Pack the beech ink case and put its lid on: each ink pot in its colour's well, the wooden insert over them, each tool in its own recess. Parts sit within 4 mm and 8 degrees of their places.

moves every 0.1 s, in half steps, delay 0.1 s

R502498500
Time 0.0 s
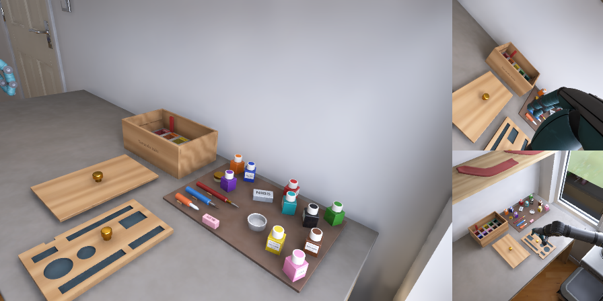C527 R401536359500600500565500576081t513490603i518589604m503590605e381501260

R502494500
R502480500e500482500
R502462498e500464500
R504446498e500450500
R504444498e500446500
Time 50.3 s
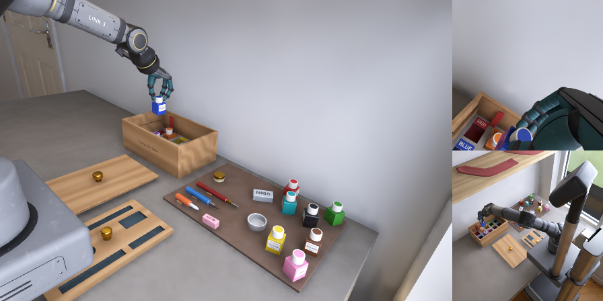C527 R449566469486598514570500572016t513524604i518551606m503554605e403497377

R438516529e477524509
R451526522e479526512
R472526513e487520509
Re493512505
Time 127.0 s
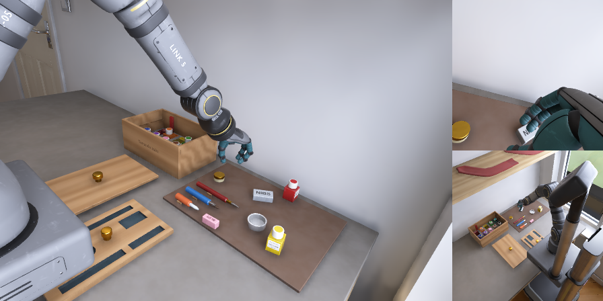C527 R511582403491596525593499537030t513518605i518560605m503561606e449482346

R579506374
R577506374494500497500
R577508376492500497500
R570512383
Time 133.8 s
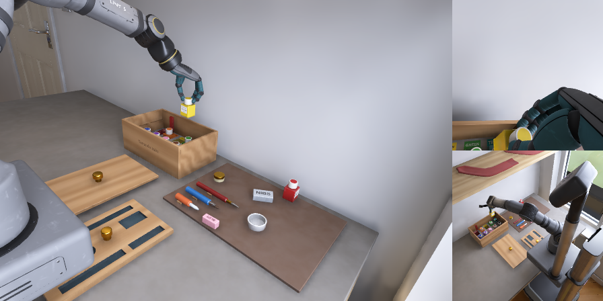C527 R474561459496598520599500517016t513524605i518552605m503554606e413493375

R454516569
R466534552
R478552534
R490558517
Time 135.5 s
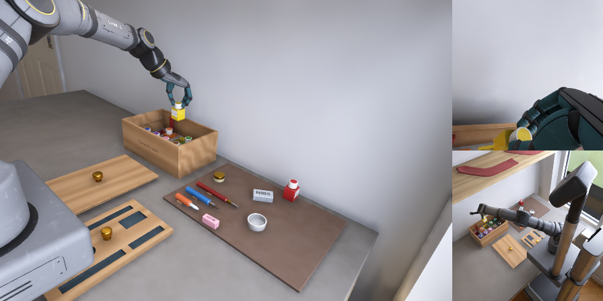C527 R466570471497598520599500516016t513524605i518552605m503554606e413507384

R504534500492498497500
R504560500492498497500
R502574500
R502578498
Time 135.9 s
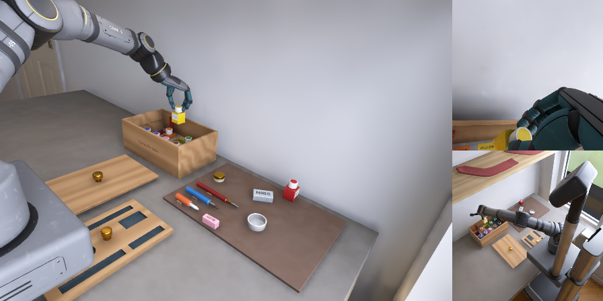C527 R466575471498598517599499517016t513524605i518552605m503554606e413510386

R502570498
R502554498
R502538498
hold
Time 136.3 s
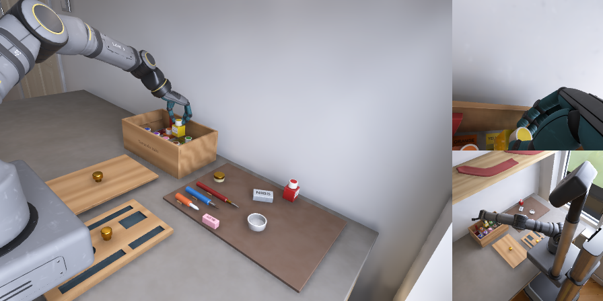C527 R466586471498599516599499517016t513524605i518552605m503554606e413515388

Rt500514495i499492497
hold
hold
hold
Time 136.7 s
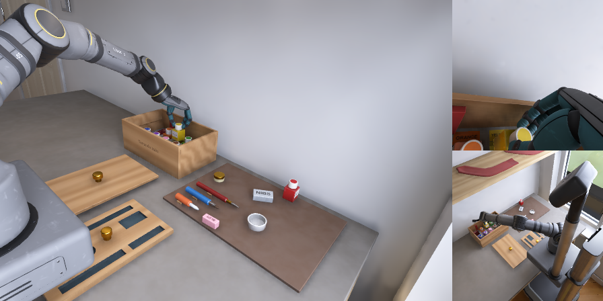C527 R467589471498599516599499517016t513524604i518552605m503554606e413517388

R500500500498500496500
R500502502
R500506502498500496500
R500510500
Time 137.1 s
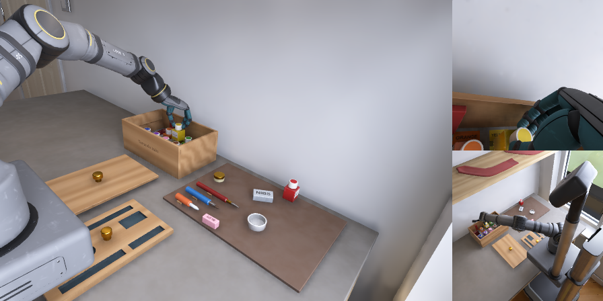C527 R466589471499599516599498517016t513524604i517552605m503554606e413518388

R500514498
R500520498
R502524498
R502528498
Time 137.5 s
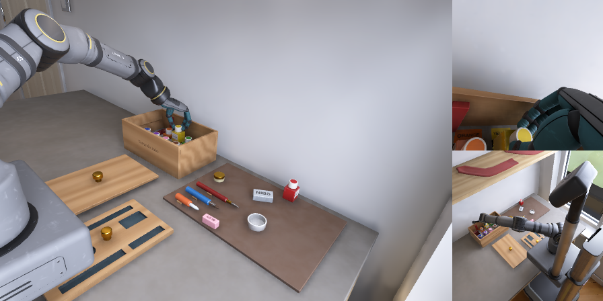C527 R466592472500599516599497517016t513524604i517552605m503554606e413519389

R502530498
R502528498
R502520498
hold
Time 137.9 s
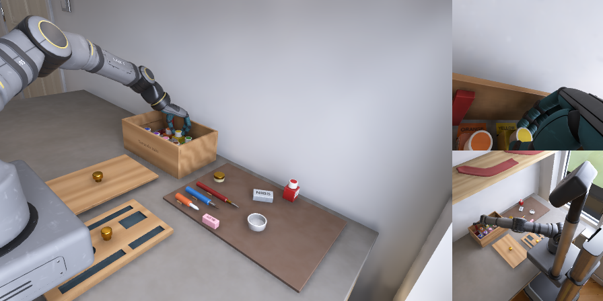C527 R466596471500599515599497517016t513524604i517552605m503554606e413522390

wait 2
Rt500511497i500495498m501495498
Rt500504499i500498499m500498499
Rt500499500i500501500m500501500
Rt500499500i500501500m500501500
Rt500498500i500502500m500502500
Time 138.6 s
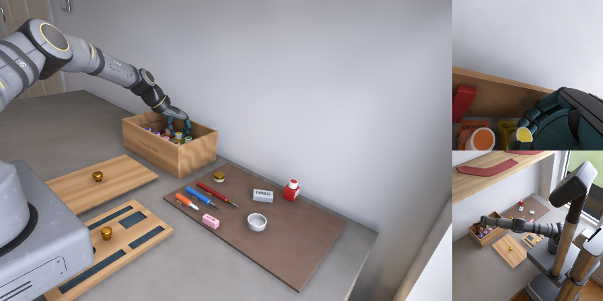C527 R466598471500599516599497517019t513523604i518553605m503555606e413523390

Rt500498500i500502500m500502500
Rt500495500i500506500m500507500
Rm500505499
Rt500498500
Ri500502500
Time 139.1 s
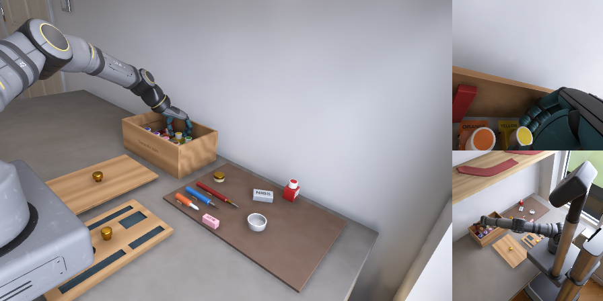C527 R466598471500599516599497517030t513518604i518559605m503561605e413523390

R500494500m501500500
R500470500
R502442498
R511414493
R524402483
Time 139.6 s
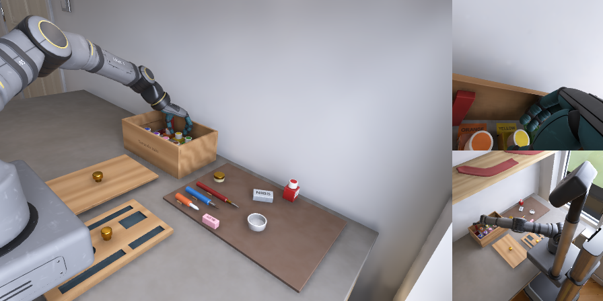C527 R466594472500599516599497517030t513518604i518560605m504561605e413521389

R553418464504502500500
R581446443506504501500
R603472425508506501500
R614490417510508503500
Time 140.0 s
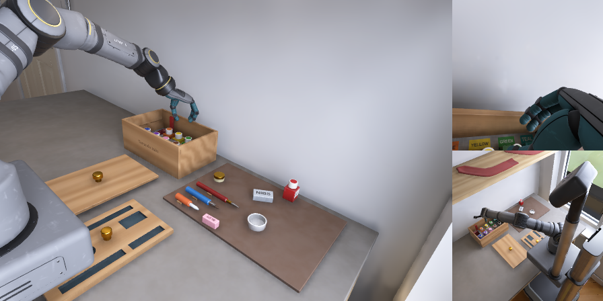C527 R473582467500599517599497516030t513518604i518560605m504561605e414510386

R619498413512508503500
R623504414512508503500
R623506414512508501500
R623508414510506501500
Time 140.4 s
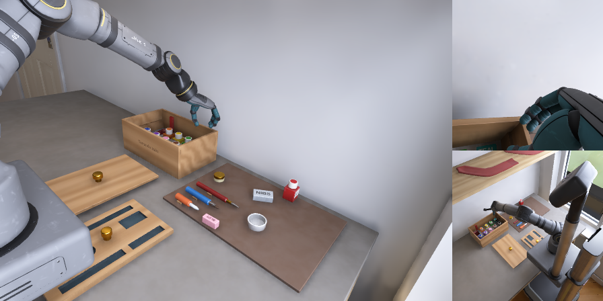C527 R491580454500597523599498512030t513518604i518560605m504561605e420503382

R623508412510506501500
R621508411510506501500
R621508411510508501500
R621506413512508501500
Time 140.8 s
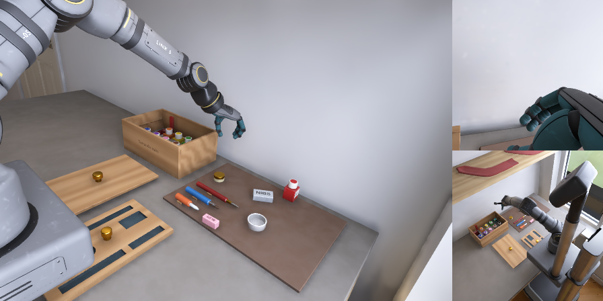C527 R510582441500596528600498509030t513518604i518560605m504561605e432499378

R621506413512508503500
R623508414512506503500
R621508415514508504500
R616512417516510502500
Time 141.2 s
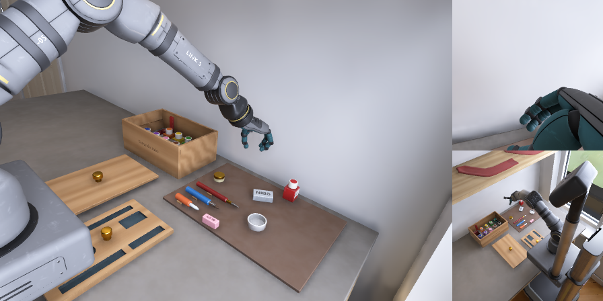C527 R528583427500594534600499504030t513518604i518560605m504561605e447499370

R606514424514508502500
R594518432
R577526445
R561534457
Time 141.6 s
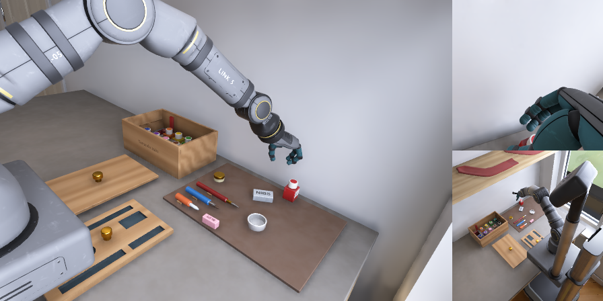C527 R545586415500592540600500500030t513518604i518560605m504561605e461502360

R540528470
hold
hold
R502502498
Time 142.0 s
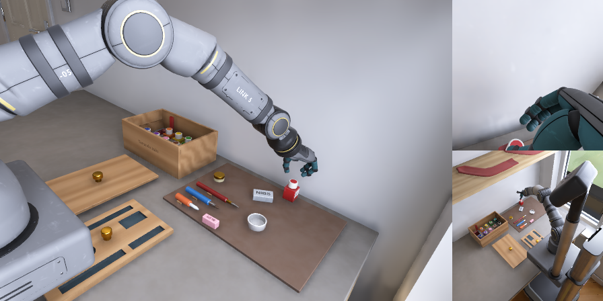C527 R553590409500591541600500500030t513518604i518560605m504561605e468508355

hold
hold
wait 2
R498500502
hold
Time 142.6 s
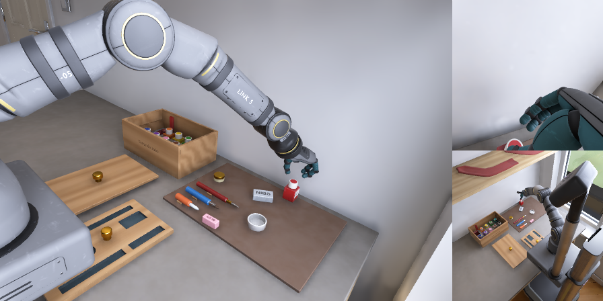C527 R553590409500591541600500500030t513518604i518560605m504561605e468508355

hold
hold
hold
R500516500500498500500t500497500i500503500m500502500
R500532500500496502500
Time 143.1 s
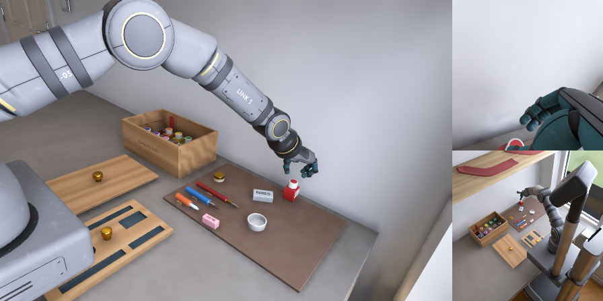C527 R553590409500591541600500500030t513518604i518560605m504561605e468508355

R500544500
R500544500
R500532500
R500518500
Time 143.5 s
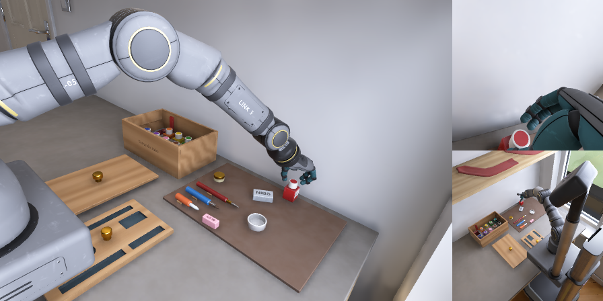C527 R553597409499591541600501502035t512516604i518563605m504563605e470511355

hold
hold
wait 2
Rt500505500i500496500m500495500
hold
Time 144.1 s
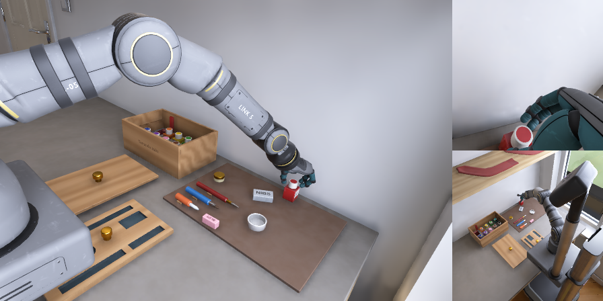C527 R553598409499591541600501502035t512516604i518563605m504563605e470513355

Rt500505500i500496500m500495500
Rt500504500i500496500m500495500
Rt500504500i500496500m500495500
Ri500496500m500495500
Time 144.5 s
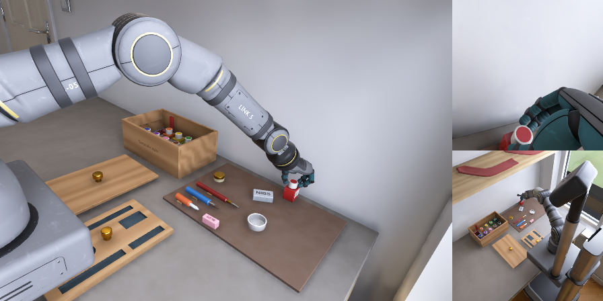C527 R553598409499591541600501502025t513521604i518559605m504557605e470513355

Rt500504500i500496500m499500500
Rt500499500i500496500m500501500
Ri500496500
Rt500503499i500499499m500497499
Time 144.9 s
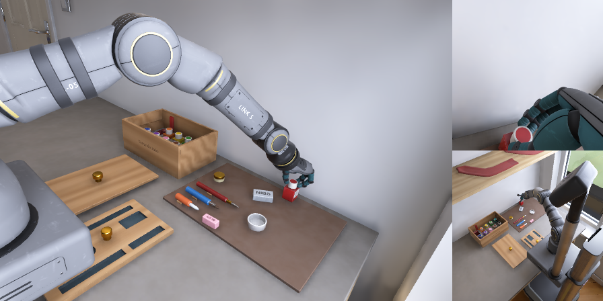C527 R553598409499591541600501502020t513522605i518554605m503556606e470513355

Rt501510498i500497499m500496499
Rt501512497i500496498m500496498
R500484498m500496499
R500456498i499495499
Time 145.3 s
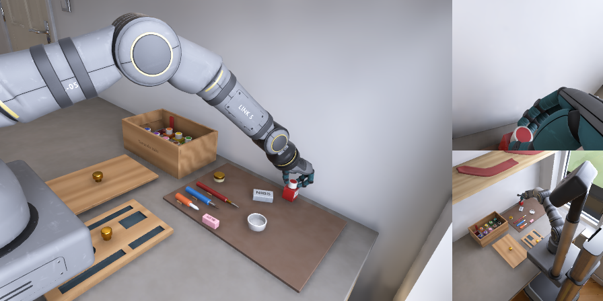C527 R553598409499591541600501502018t513524604i518554605m503555605e470513355

R498422502
R491394505i499494499
R474386517t500510498i500493498m501495498
R450392534t500512497i500492498m501494498
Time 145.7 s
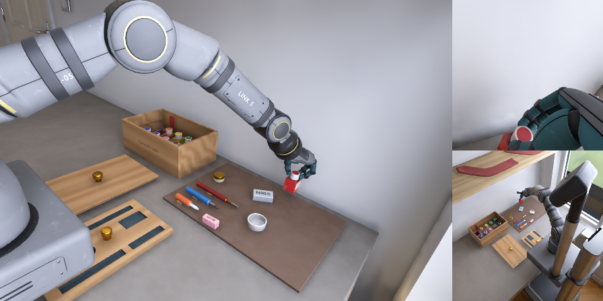C527 R553589410499591541600501502018t513524604i517554605m503555606e468507354

R423414553
R401436569t501513496i499492497
R388458578
R380474583
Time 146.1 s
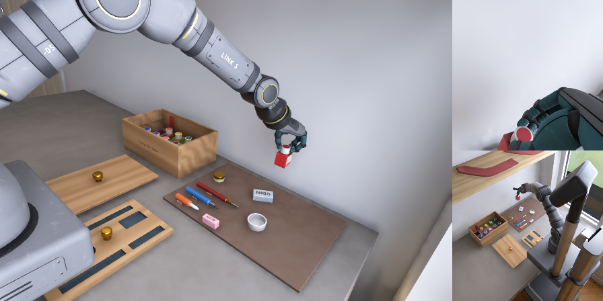C527 R543574417499591541600500502017t513524604i518553605m504555606e458496358

R377484586500502500500
R375490586
R373492588
R373494588
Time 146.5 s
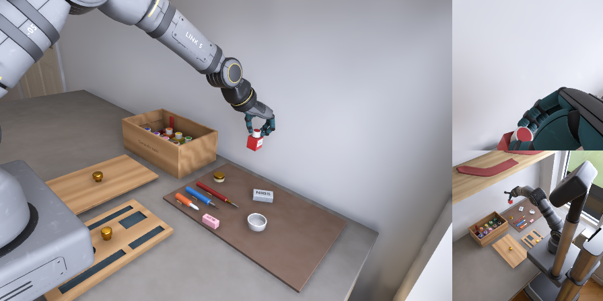C527 R524571431499591541600501501017t513524604i517553605m504555606e443492367

R373494588
R375494586498502500500
R375494586
R375494588
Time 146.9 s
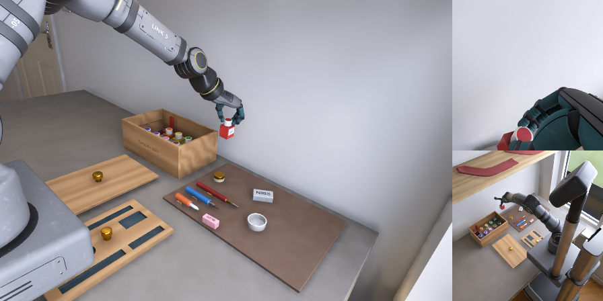C527 R504570445499591541600501501017t513524604i517553605m504555606e427493375

R373494588
R373494588
R373494586
R373494586
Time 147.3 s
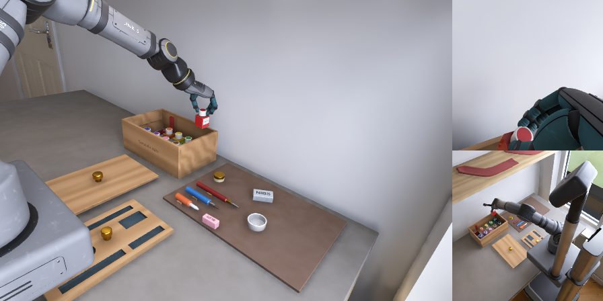C527 R484570459500592540600500500017t513524604i517553605m504555606e415498380

R377494584500502498500
R380496583
R391498574
R406500566502500500500i500493498m500493497
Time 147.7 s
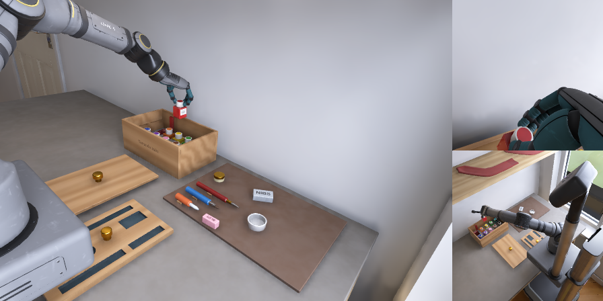C527 R465569473501592540600500499017t513524604i517553605m504555606e407506383

R421502555
R432508546
R448508534
R469506521
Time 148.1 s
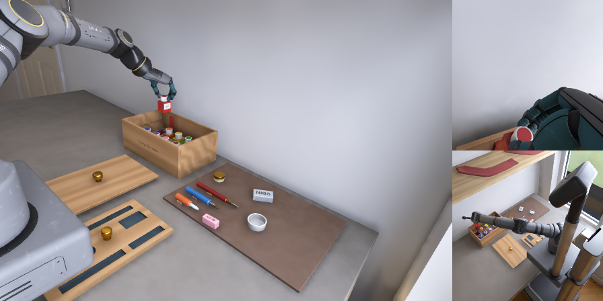C527 R451569483501591541600499499017t513524604i518553605m503554605e405515387

hold
hold
hold
hold
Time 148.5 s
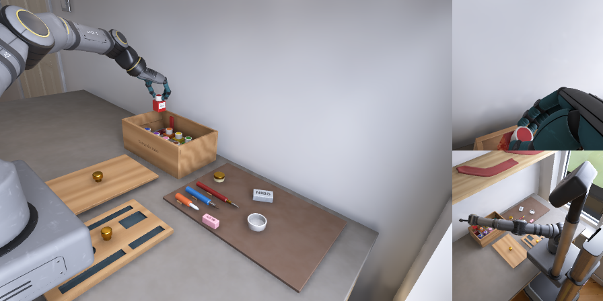C527 R447570486501591541600500499017t513524604i518553605m503554605e406518388

hold
hold
hold
R502498496
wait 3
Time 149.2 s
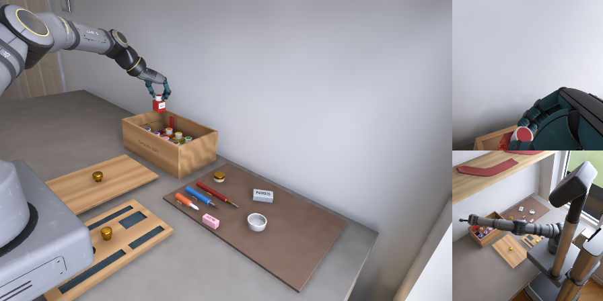C527 R447570486501591541600500499017t513524604i518553605m503554605e406518388

hold
R504516500494498499500
R504534502490494499500
R504560502
R504574500
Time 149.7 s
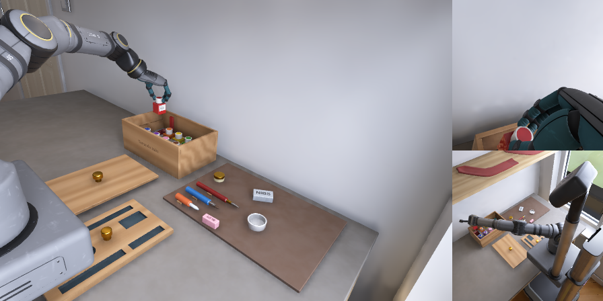C527 R447572486501592539600499500017t513524604i518553605m503554605e407520388

R502578498
R502574498
R502558498
R502540498
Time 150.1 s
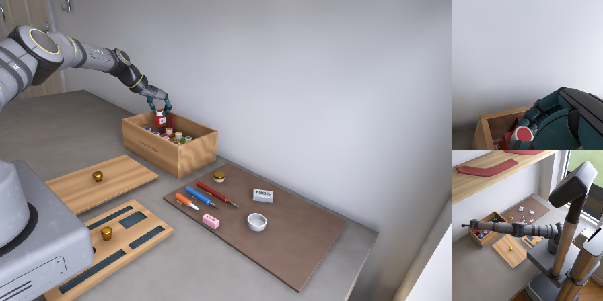C527 R448585486500593537600499502017t513524604i518553605m503554605e408526390

hold
R500510498
hold
hold
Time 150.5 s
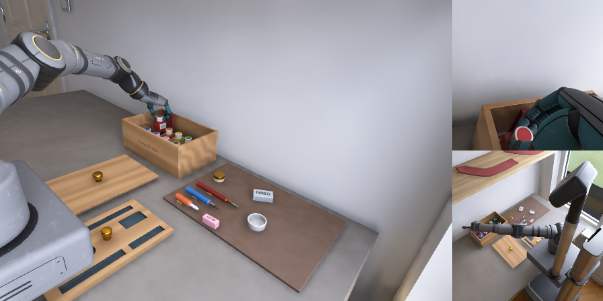C527 R448590486500593537600499502017t513524604i518553605m503554605e408529390

hold
R502502500502498498500
R502506500
R502514500
R502520498
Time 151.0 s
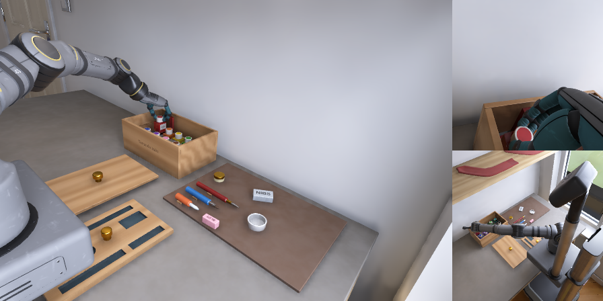C527 R448590486500593537600498503017t513524604i518553605m503554605e408529390

R502526498
R500528498
R500528498
R500526498
